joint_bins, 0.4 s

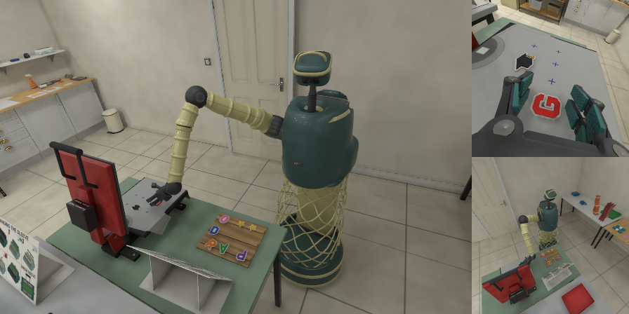R joints 132 25 -3 101 -102 -55 -38, 751 -627 171, 14 -78 -61, -98 -18 0, 70. Torso joints 630. Base. Camera 1267 528 1149, -61 -57 -55, -62 78 -11

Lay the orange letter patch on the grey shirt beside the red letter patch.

145 126 132 118 178 95 109 160 128 128 128 128
